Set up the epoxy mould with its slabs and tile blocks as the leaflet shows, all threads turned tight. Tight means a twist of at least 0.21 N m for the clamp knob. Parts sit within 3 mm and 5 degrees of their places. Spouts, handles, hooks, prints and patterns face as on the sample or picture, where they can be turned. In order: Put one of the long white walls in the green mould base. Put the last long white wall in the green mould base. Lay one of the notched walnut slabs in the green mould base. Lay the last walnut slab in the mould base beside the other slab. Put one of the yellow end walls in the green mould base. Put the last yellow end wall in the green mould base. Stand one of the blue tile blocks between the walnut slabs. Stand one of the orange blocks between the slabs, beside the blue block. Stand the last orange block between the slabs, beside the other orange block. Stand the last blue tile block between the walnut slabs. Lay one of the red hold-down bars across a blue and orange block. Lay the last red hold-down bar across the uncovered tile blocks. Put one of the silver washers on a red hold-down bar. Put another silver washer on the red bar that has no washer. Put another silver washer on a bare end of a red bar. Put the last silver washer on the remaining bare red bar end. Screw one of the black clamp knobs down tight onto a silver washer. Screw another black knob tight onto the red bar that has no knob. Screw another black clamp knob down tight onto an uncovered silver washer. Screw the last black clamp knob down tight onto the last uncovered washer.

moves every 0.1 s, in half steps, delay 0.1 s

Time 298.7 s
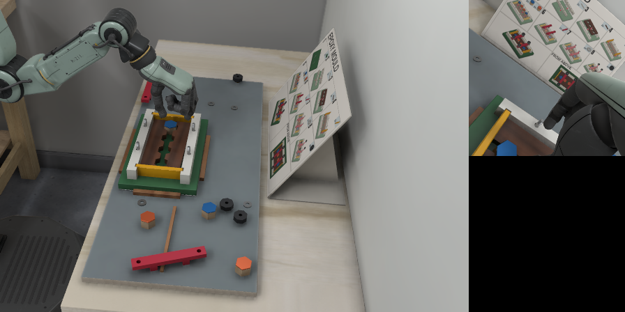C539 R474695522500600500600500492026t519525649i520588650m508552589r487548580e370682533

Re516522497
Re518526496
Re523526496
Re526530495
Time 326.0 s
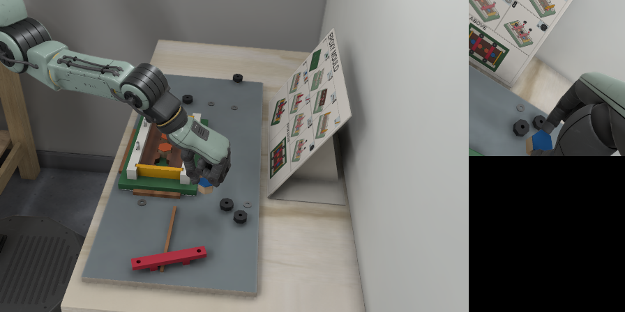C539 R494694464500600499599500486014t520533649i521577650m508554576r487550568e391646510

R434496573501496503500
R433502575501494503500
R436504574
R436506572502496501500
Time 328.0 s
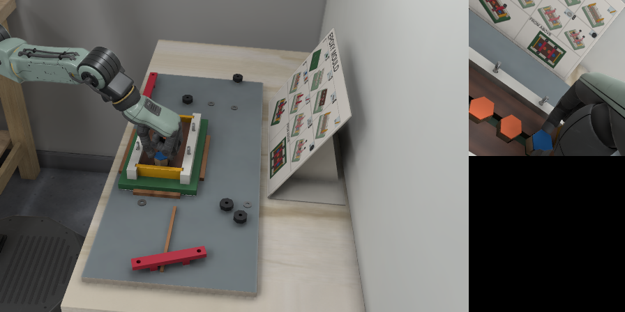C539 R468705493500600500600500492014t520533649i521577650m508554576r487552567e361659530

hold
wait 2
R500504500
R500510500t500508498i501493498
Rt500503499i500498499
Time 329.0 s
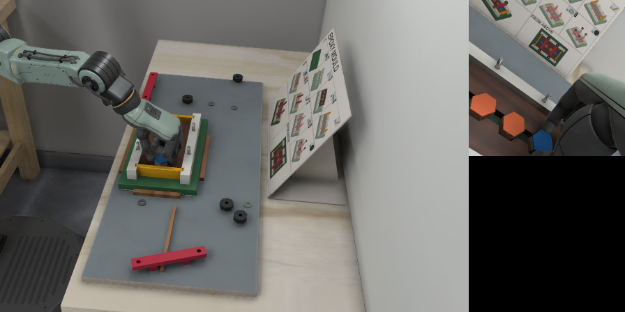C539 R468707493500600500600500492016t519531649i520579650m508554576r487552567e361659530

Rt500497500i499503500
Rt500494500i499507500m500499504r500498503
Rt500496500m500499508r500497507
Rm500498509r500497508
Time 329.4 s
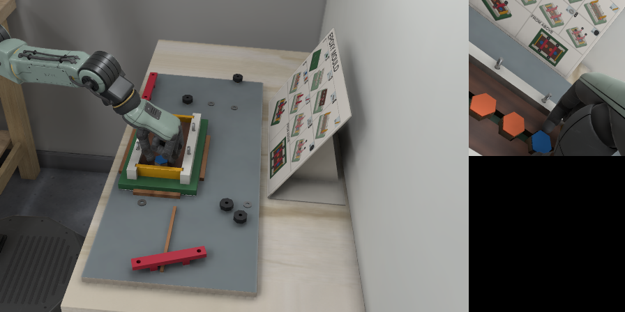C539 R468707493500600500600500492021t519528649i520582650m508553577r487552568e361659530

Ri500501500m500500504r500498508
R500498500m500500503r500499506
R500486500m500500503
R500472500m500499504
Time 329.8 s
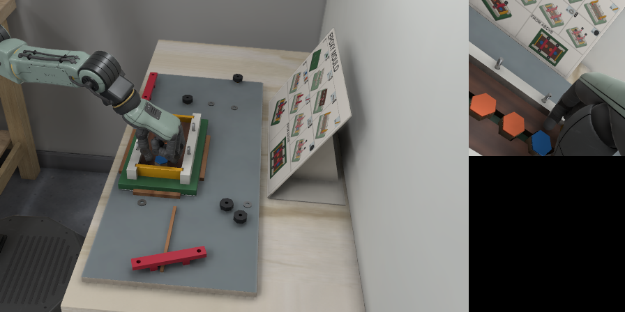C539 R468707493500600500600500492024t519526649i520587650m508552585r487548578e361659530

R500458500m500500503
R500450500m500501502
R500454500
R500468500
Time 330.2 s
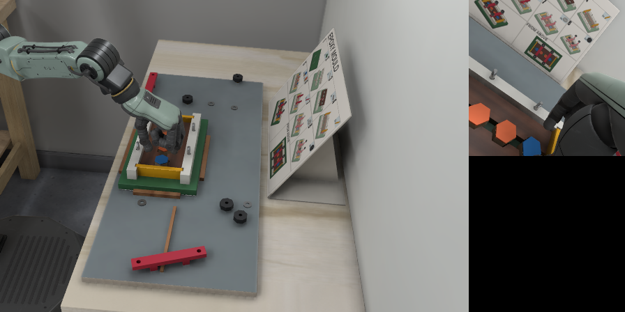C539 R468697493500600499600500492024t519526649i520587650m508552589r487548579e363658530

R500484500
hold
hold
hold
Rt500496501i500505501m499500505
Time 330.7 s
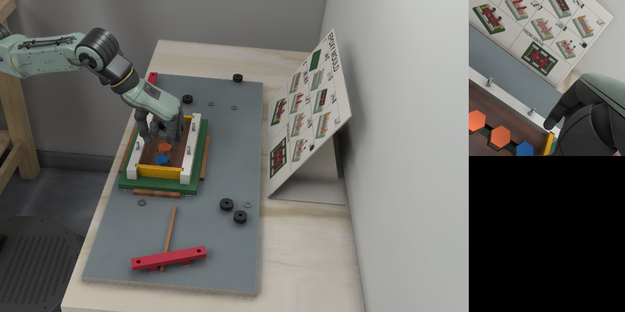C539 R468694493500600499600500492025t519526649i520587650m508552589r487548579e363658529

Rt500484502i502516502m498506527
Rt500471501i505529501m498533552
Rt501467498i509530498m500561552
Rt501476497i504521497m502560532
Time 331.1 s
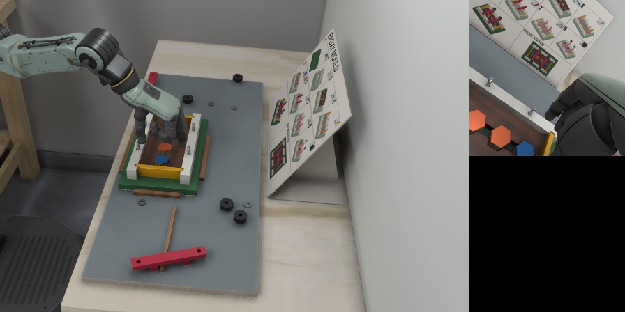C539 R468694493500600500600500492065t519505651i523610652m507568631r487548579e363658529

Ri506510497m501542509
Rm501520501
hold
R499500504t500501500i501496501m500497499
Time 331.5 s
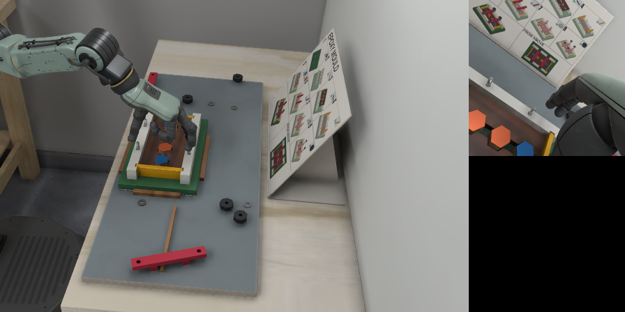C539 R468694493500600500600500492115t520487648i531625649m508624650r487548579e363658529

R497500520t500505501i500492501m500491499
R493500542t500508501i500489501m500489500
R488500566t500510501i500489500m500490500
R483500585t499510500i500490500m500490500
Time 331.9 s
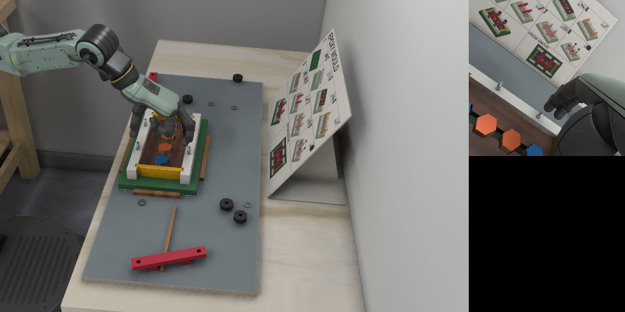C539 R467694500500600499600500491102t520494649i531615650m508615650r487548579e361659531

R481502595t499510500i500490500m500489500
R480502597502498501500t500511500i500489500m500489500
R482502598t500511500i500489500m500489500
R482502598t500511500i500489500m500489500
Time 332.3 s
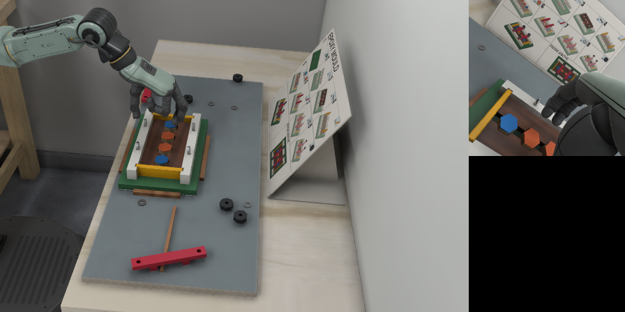C539 R462694521500600499600500492075t519507649i531601650m508601650r487548579e352660536

R480502599t500510500i500489500m500489500
R480500599t500510500i500489500m500489500
R482500598500498500500t500510500i500495500m500495500
R482502600t500510500i500495500m500495500
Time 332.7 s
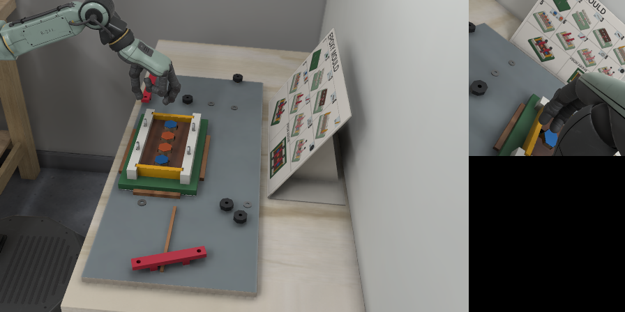C539 R458694543500600499600500492049t519519649i531587650m508587650r487548579e345660537

R482502600502498501500t500499500i500499500m500499500
R482502598t500502499i500495499m500495499r500500499
R480502597t500501500i500498500m500498500r500500501
R480504597t500505500
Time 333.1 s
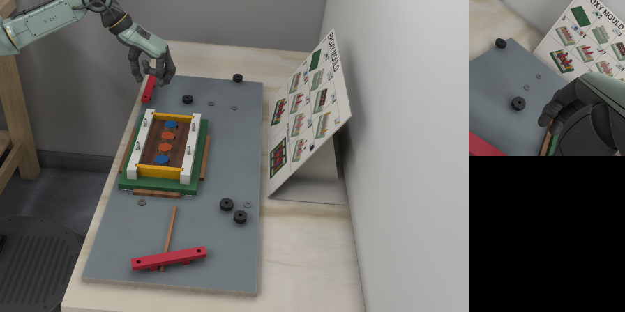C539 R453695565500600499600500493041t519524648i531584649m508583649r487548579e344660535

R483516590502498501500t500501500i500502500m500501500r500500501
R486530576t500504500i500498500m500498500r500500499
R491536546t500501500i500499500m501500500r500500499
R496536518t500502500i500499500
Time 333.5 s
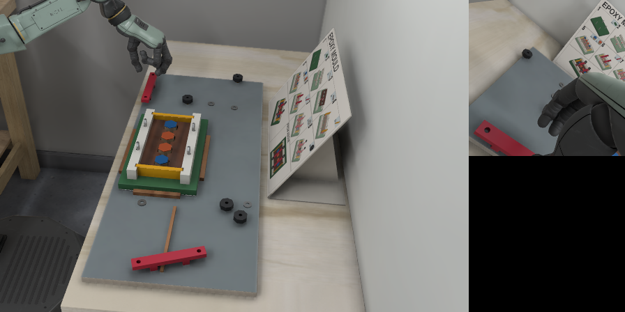C539 R450699583500600499600500494036t520528649i531583650m508582649r487548579e348660536

R499524502i500501500m500501500r500500501
R501508498
hold
R500500500
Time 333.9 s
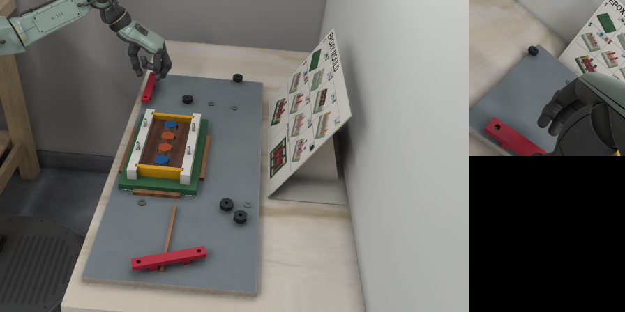C539 R450703584499600499600501494036t520529649i531583650m508583650r487548580e348660536

R500502500
R500518500501500498500
R500536500
R497542501
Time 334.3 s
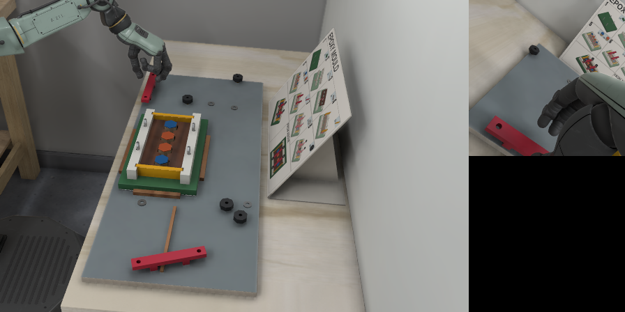C539 R450707584500600500600500494036t520529649i531583650m508583650r487548580e347660536

R497538501t500502500i500499500m500499500
R500528500t500505500i500496500m500496500
R501514498
R501504498t500504500i500496500m500496500
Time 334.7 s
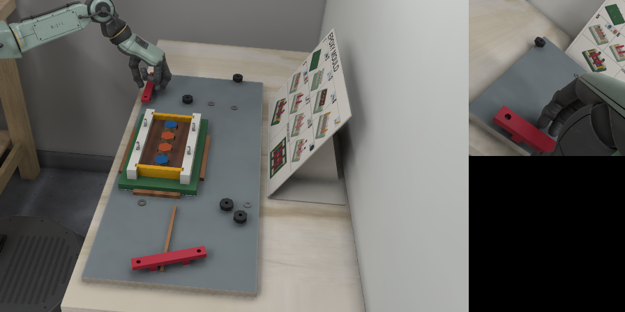C539 R449713584500600500600500494030t520532649i531581650m508581650r487548580e347660535

Rt500504500i500496500m500496500
Rt500504500i500496500m500496500
Rt500504500i500496500m500496500
Rt500504500i500495500m500496500
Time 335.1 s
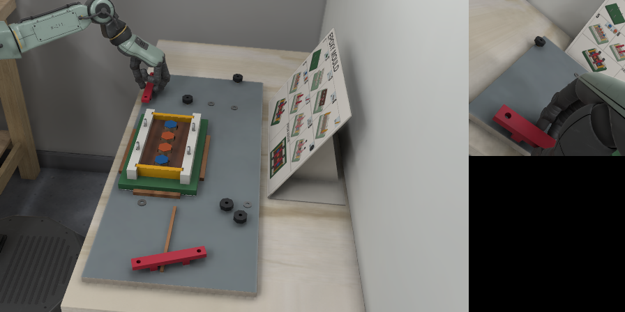C539 R450714584500600500600500494021t520536649i531576650m508576650r487548580e346660535

Rt499500500i501500500m501500500
Rt500504498i500499499m500499499r500500499
Rt500508498i499498499m500497499r500500497
Rt501511497i499496499m499495498r500500496
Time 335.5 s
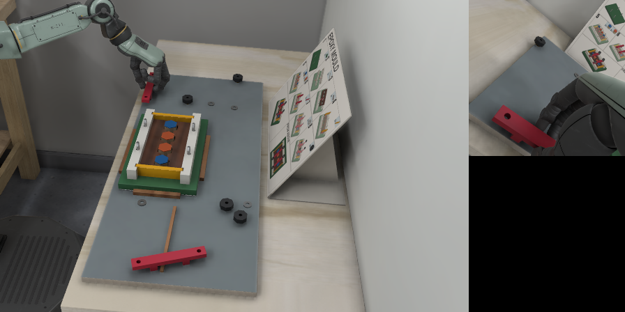C539 R450714584500600500600500494020t520537648i531575650m508576650r487548580e346660535

Rt501509498r500500496
R500496500t501509498i499495499r500500496
R500478500m500495498r500500497
R500456500r500500497
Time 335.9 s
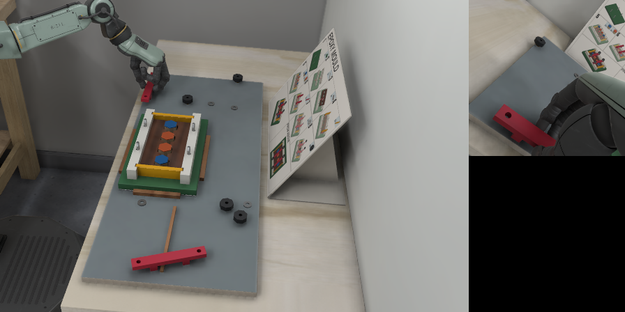C539 R449713584500600500600500494018t520538648i531575650m508575650r487548574e346660535

R501430498500498500500r500501497
R502414490502492501500
R509426471502478501500r500501497
R516450453500464500500
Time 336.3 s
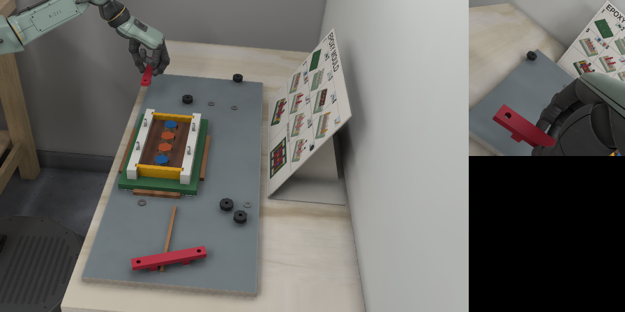C539 R450697583501600501600499499018t520538648i530575650m508575649r487549571e347660536

R520474441500458500500r500501497
R520490441500458500500
R520498441500458500500
R520500441498458499500r500502499
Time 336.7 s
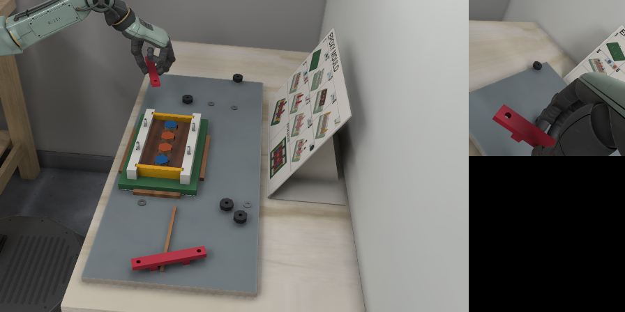C539 R454692570500600501595500530018t520538648i530575650m508575649r487550568e346660536

R520500441498456499500
R521500438500454500500
R523500434500452500500
R524500432498452499500
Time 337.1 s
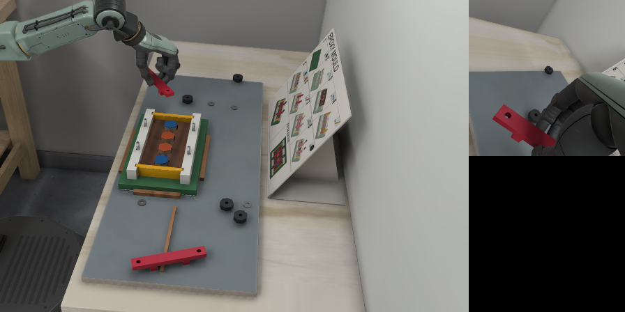C539 R459692556500600501579499561018t520538648i530575650m508575649r487552567e354659537

R523500434498452499500
R523500434500450500500
R522498431500450500500
R522498431500450500500
